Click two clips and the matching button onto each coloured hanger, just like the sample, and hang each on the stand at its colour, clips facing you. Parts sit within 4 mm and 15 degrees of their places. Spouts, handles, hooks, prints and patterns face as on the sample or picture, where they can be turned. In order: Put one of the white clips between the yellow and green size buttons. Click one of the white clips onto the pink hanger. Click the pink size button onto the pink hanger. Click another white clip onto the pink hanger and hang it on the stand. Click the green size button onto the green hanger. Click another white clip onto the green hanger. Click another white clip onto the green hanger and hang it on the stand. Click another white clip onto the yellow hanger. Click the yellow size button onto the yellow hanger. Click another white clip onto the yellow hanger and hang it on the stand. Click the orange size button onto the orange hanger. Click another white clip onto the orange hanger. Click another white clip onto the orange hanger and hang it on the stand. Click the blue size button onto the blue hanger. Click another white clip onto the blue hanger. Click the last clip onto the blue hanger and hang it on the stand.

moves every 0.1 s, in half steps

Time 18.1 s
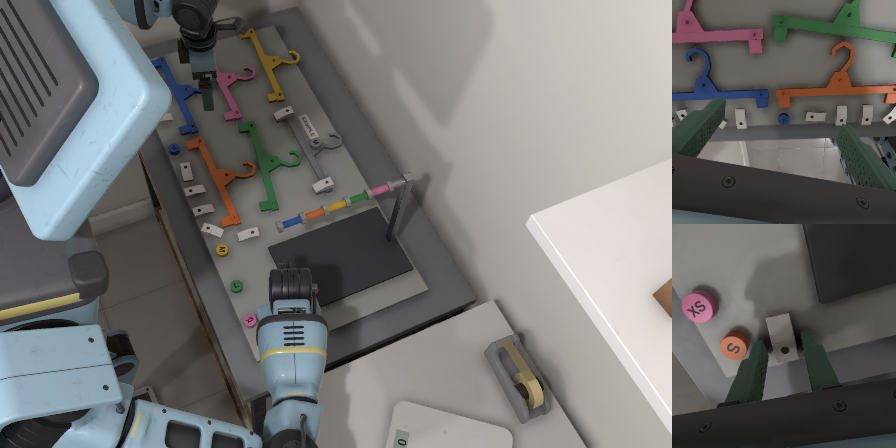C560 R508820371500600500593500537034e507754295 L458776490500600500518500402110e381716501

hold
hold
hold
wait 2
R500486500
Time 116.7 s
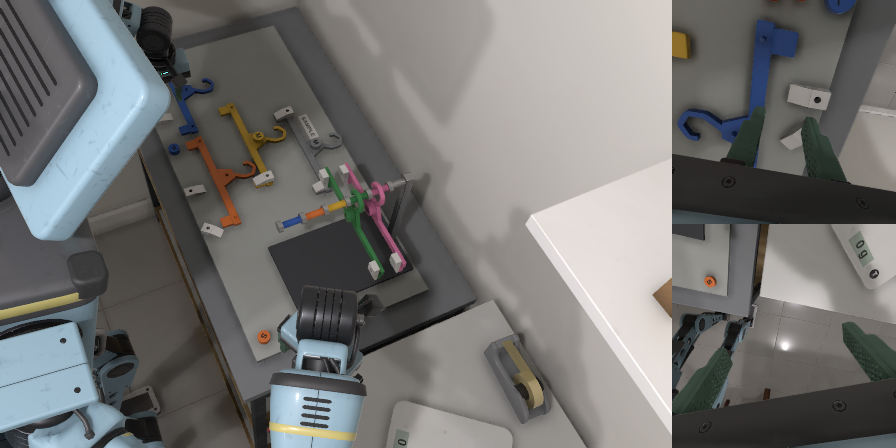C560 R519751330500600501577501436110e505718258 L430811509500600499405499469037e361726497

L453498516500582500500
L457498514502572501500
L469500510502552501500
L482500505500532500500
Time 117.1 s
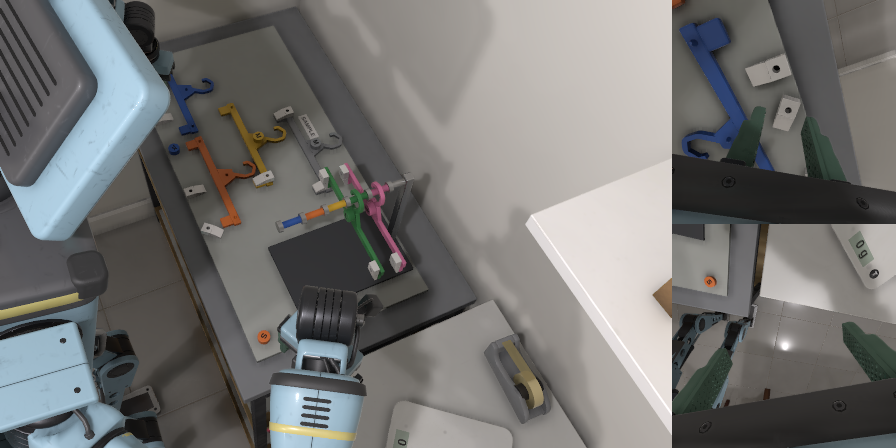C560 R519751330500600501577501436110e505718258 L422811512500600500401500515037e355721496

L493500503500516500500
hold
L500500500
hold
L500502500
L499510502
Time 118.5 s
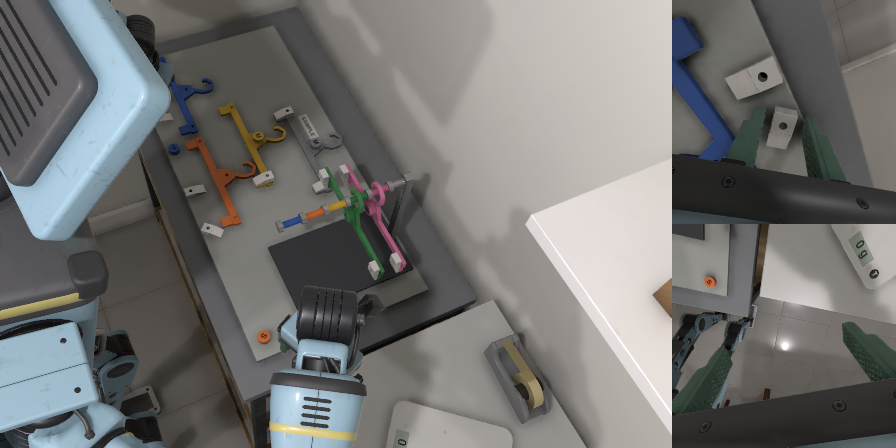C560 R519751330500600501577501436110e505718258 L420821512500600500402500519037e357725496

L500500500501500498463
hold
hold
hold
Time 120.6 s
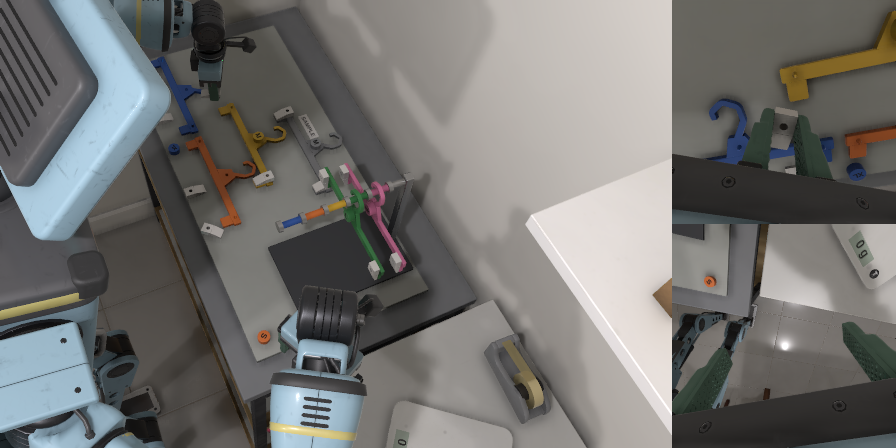C560 R519751330500600500577501436110e505719258 L459809514499600499509499400021e385737497

L552502501500426500500
L538502501500446500500
L523500501500466500500
L509500501500484500500
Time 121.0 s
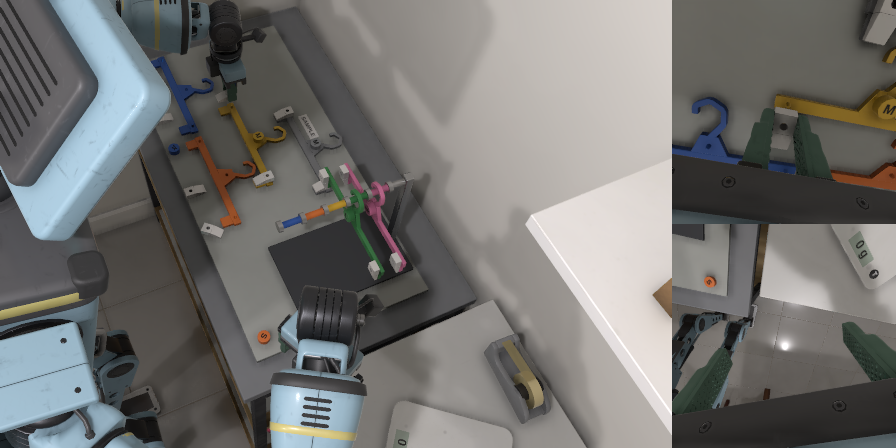C560 R519751330500600500577501436110e505718258 L466810514499600499542499409021e393740495

hold
L500502500
hold
hold
L499510497
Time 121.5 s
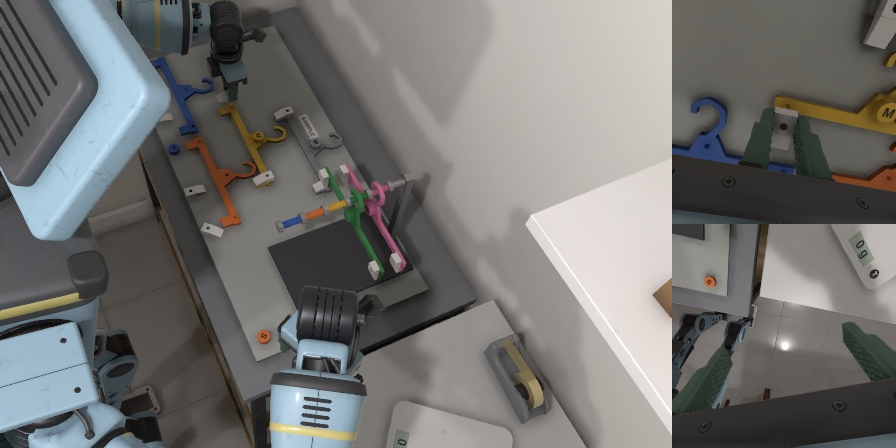C560 R519751330500600501577501436110e505718258 L466810514499600499544499410021e394740495

L501520496
L502528494502500501500
L503528495502502501500
L501524498
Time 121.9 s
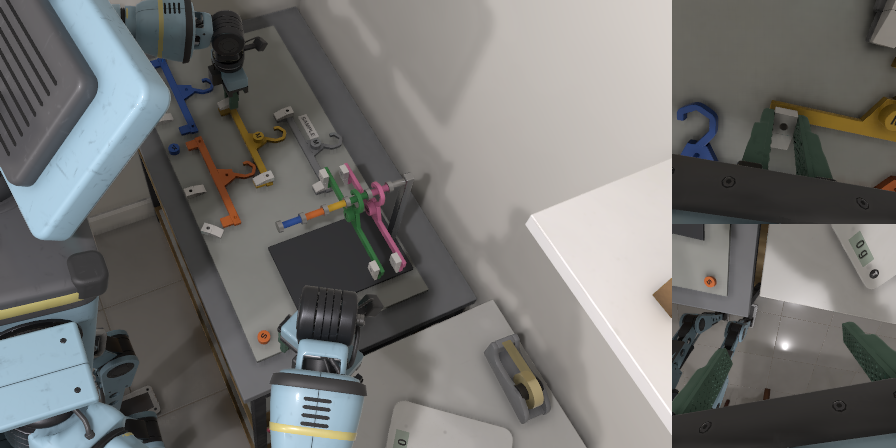C560 R519751330500600500577501436110e505718258 L467816513498600499543500410021e395743493

L502518501
L502518501
L502520501
L500522500
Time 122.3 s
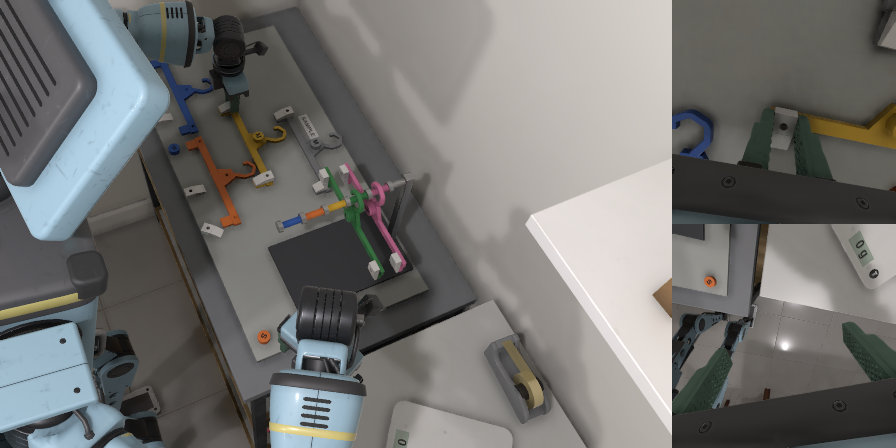C560 R519751330500600501577501436110e505718258 L467818514498600499543500410021e396744492

L500524500
L498530499
L497532501
hold
hold
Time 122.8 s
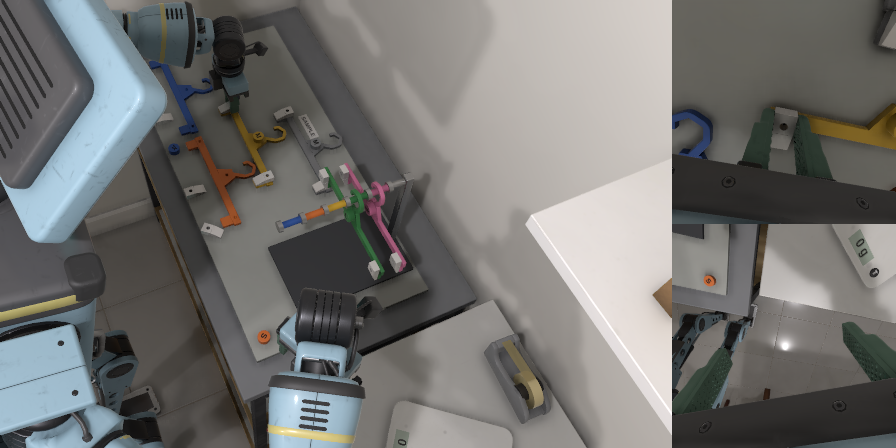C560 R519751330500600501577501436110e505718258 L467819513499600500543500410021e397745492

hold
hold
L500520500
L500506500
L500482500
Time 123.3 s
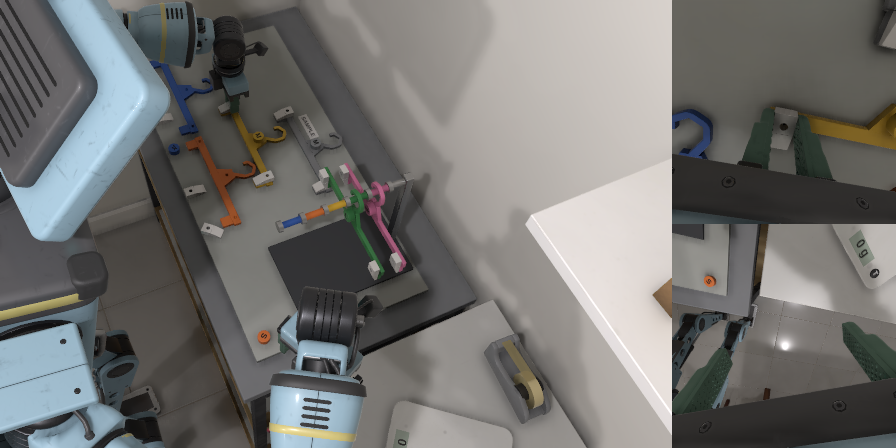C560 R519752330500600500577501436110e505719258 L467819513498600499543500410021e396745492

L501456496502500497500
L502442475508500484500
L503452449515500471500
L505460436517500463500e422476515
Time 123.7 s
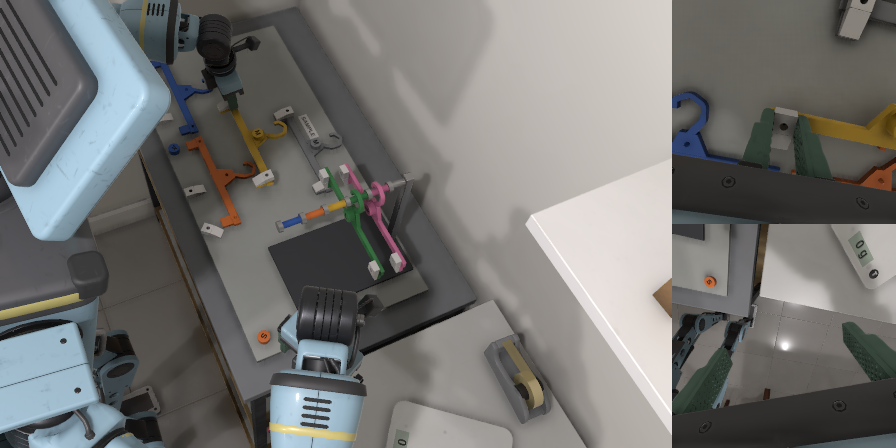C560 R519751330500600501577501436110e505718258 L467808506513599508544502410021e387741495

L507466425520500456500e423476511
L508470413522502450500
L515468409524502446500
L526466414524502446500
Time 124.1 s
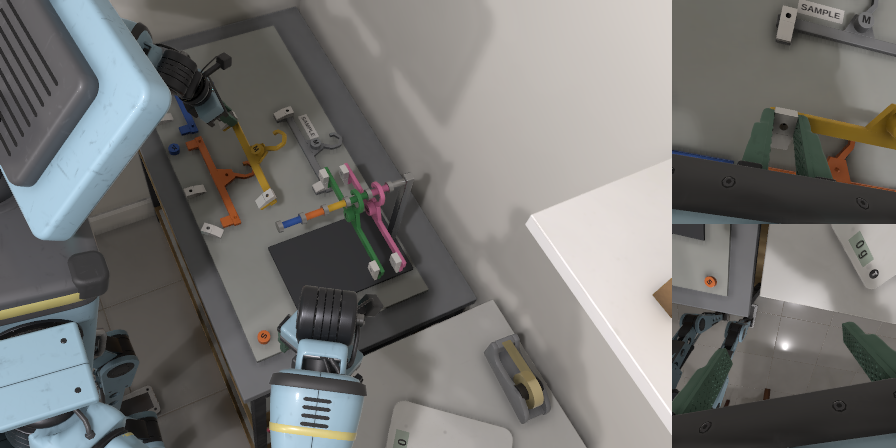C560 R519751330500600501577501436110e505719258 L470801489547585525544502410021e372738496

L535466420523502448500
L547466423524502446500
L560462425525500445500
L565464418525500449500e542586459
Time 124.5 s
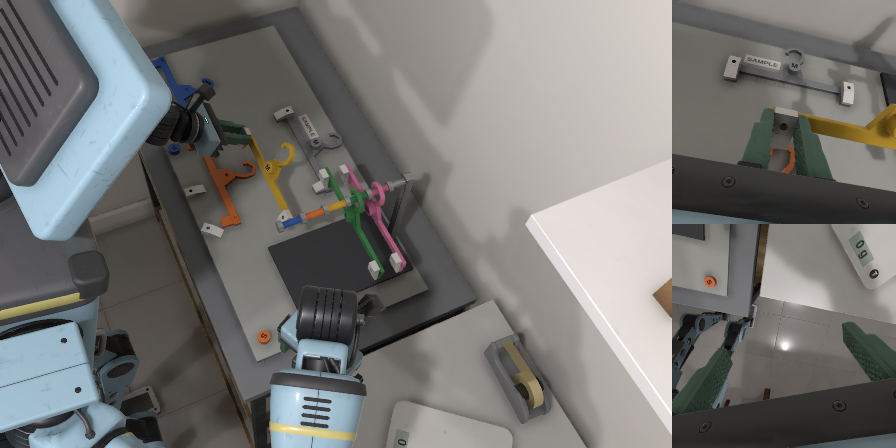C560 R519751330500600501577501436110e505719258 L481794472575554537544501410021e373749492

L568470406521500458500e562592448
L569480397515500471500e576588438
L567492393507500486500e585578432
L564496391503500492500e588564427
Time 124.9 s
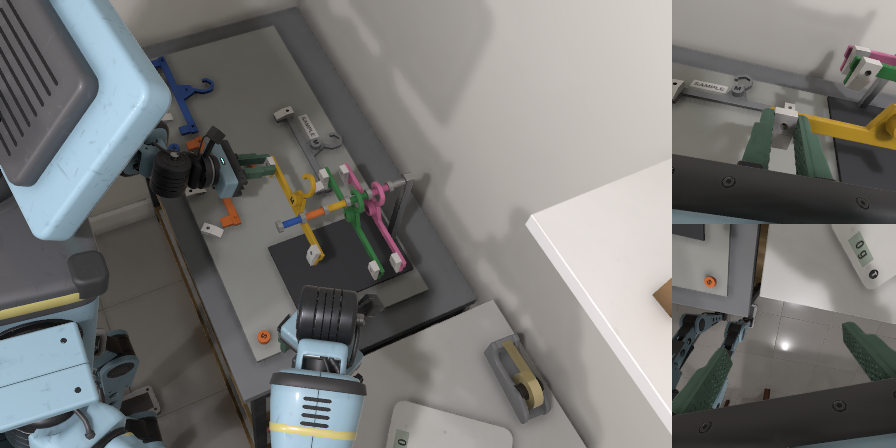C560 R519751330500600500577500436110e505718258 L495790450583537542545501410021e388768479

L562502390e589554422
L563496393502500494500e586544418
L565488399505500489500e579532418
L562472429510502478500e561518438
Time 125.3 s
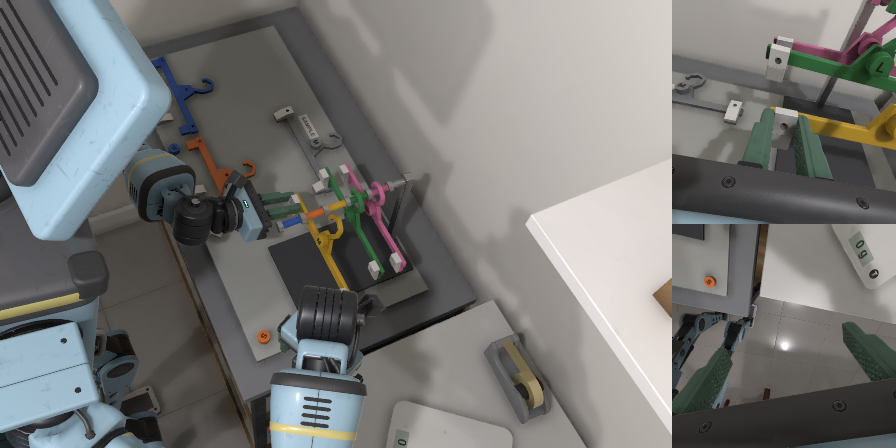C560 R519751330500600500577500436110e505719258 L509788427585530543545501411021e407778461

L553450475517502463500e535502473
L536450507520502460500e517496497
L523460513516502470500e508492506
L513476509510500482500
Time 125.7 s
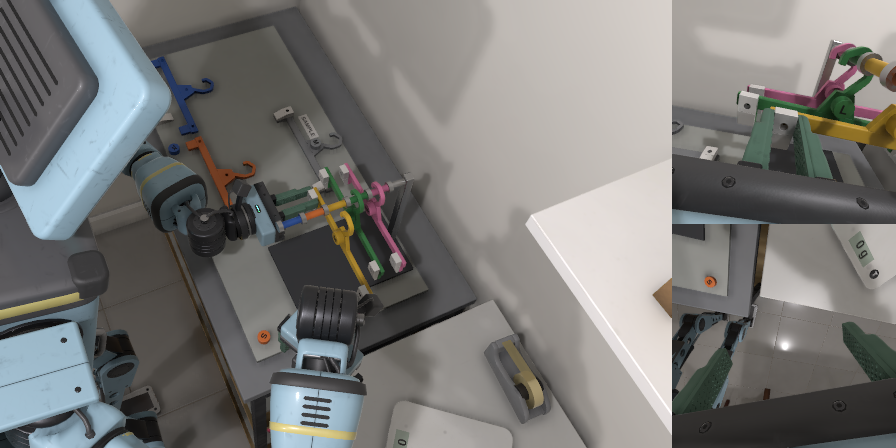C560 R519751331500600500577500436110e505719258 L516779427590505544544501410021e413777458

L505490503503500492500
L500500500
hold
hold
hold
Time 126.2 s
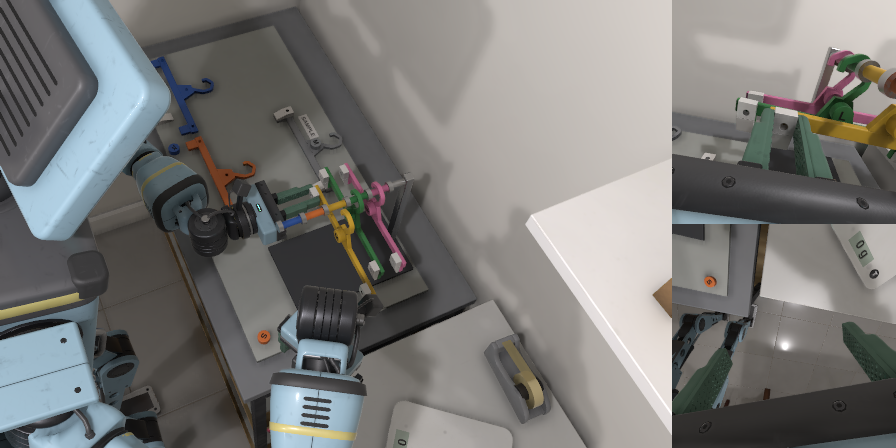C560 R519751330500600501577501436110e505718258 L517778428590501544544501410021e413777458

L495496511498500499500
L489490519
L485492529
L483496532499500497500
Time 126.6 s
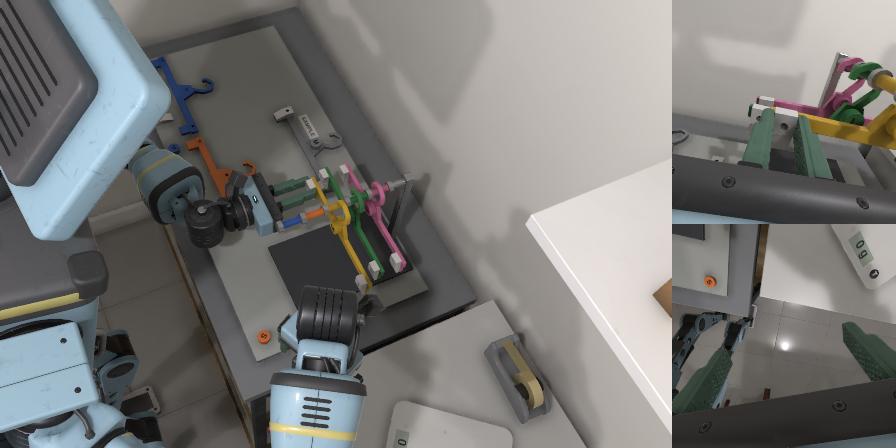C560 R519751330500600501577501436110e505718258 L515777431590501544544500410021e410776461

L484508530
L487518523
L494524513
L498524506e497500505
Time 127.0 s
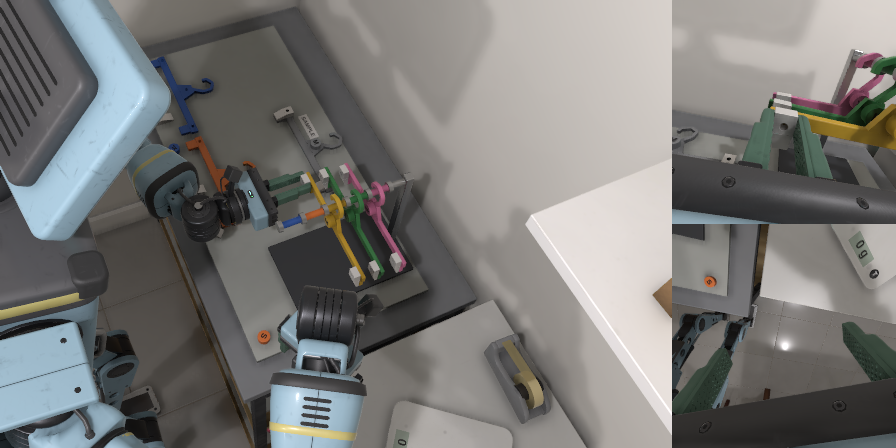C560 R519751330500600501577501436110e505719258 L512781437590500544544500410021e406776464

L499520502
L499512502
L500506500
hold
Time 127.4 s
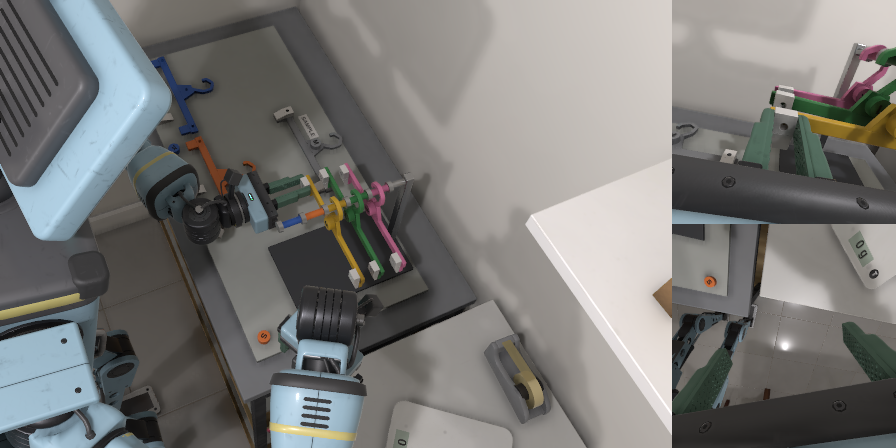C560 R519751330500600501577501436110e505719258 L512783437590500544544499410021e406776464

hold
hold
L499502502501500503522
hold
hold
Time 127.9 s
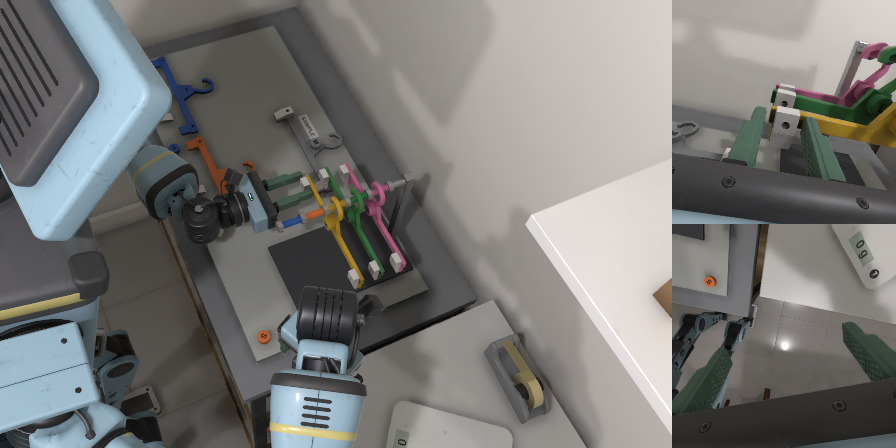C560 R519751330500600500577501436110e505719258 L512783437590501544544500410042e406776464

hold
hold
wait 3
L486500493
L469502482499500502500
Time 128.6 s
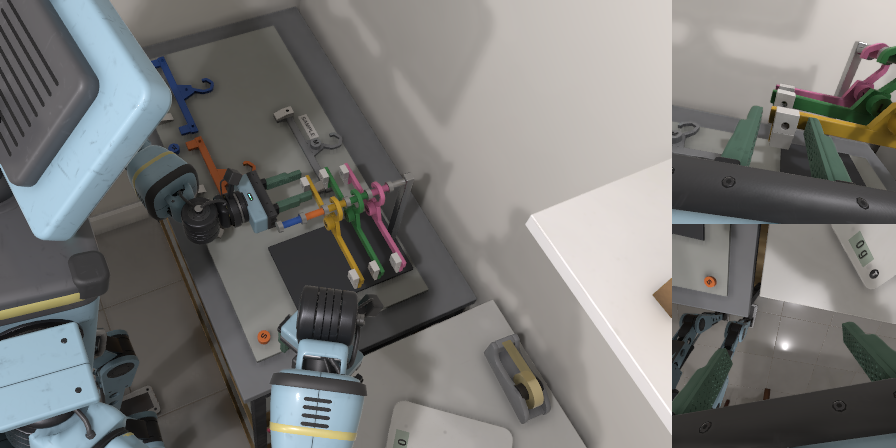C560 R519751330500600501577501436110e505719258 L512783437590501544544500410043e405777464

L450512457497500515500
L443524430493500532500e491518474
L463544405486502556500e524520451
L484558388481504579500e560520422
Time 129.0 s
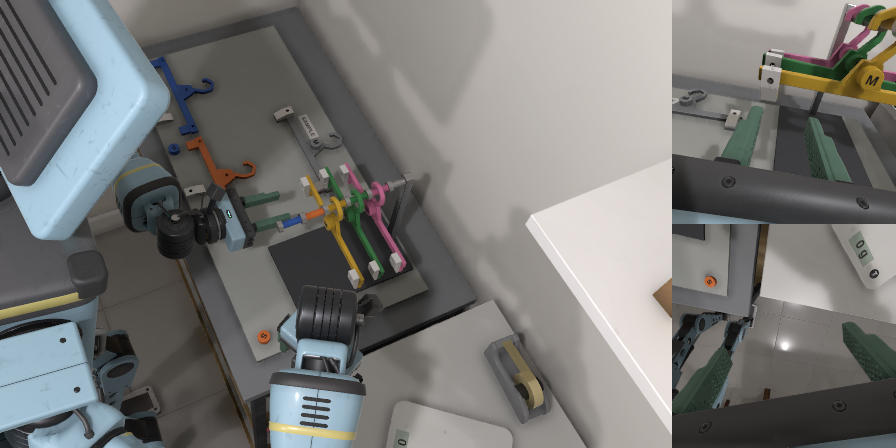C560 R519751330500600501577500436110e505718258 L501788423587524543543505410043e404780458

L493564377476508590500e579516404
L491564373475512591500e583508394
L488562371470516591500e580498388
L483556371470518588500e571486387
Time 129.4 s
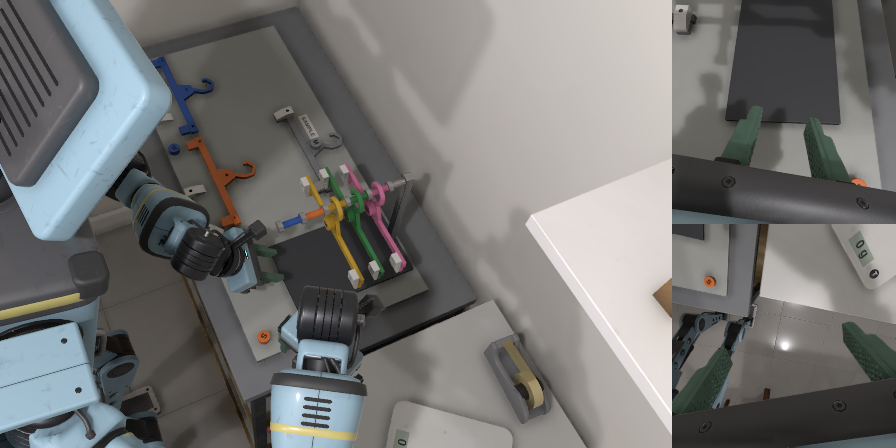C560 R519751330500600500577501436110e505719258 L499802396554580527528513405043e421782436

L483548378469518583500
L482542391468518573500e558468411
L485530418474514553500e549466449
L492516451483508532500e536472479
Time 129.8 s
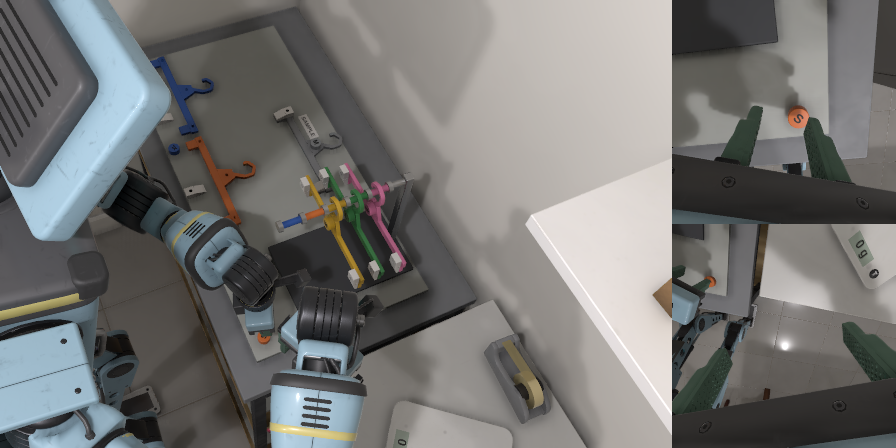C560 R519751330500600500577501436110e505719258 L496811373507600504511503401043e434776418

L497506479493502514500e519484493
L499502494497500505500
hold
L499502502
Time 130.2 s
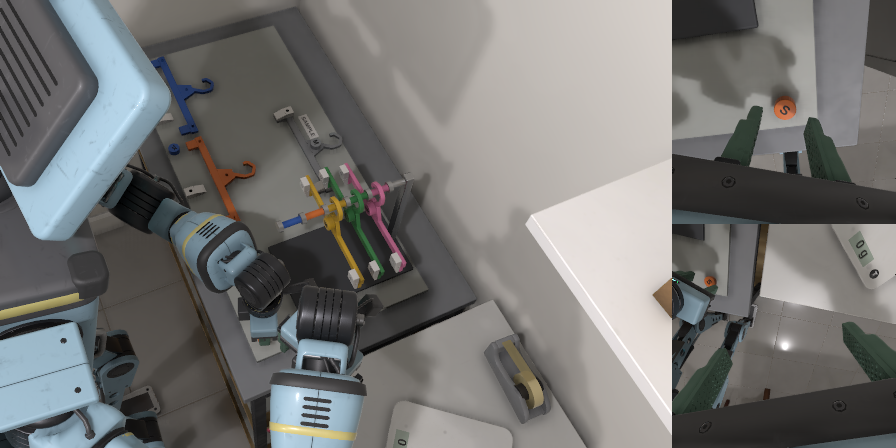C560 R519751330500600500577501436110e505719258 L495811370500600500510500400043e436774417

hold
hold
L500510500501492498500e503498507
L501520498501482498500e504496512
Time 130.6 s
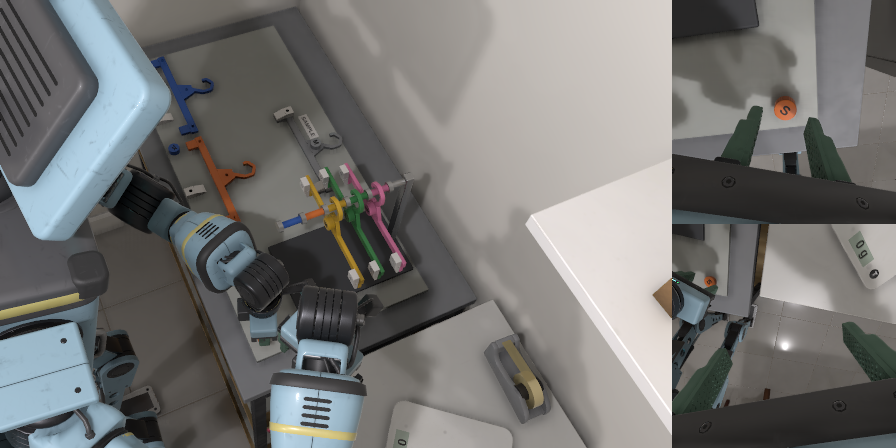C560 R519751330500600501577501436110e505719258 L495812370500600500512500401043e436774417

L501532498500476500500e504496512
L501538498500478500500e502498508
L500534500500486500500e499502504
L500522500
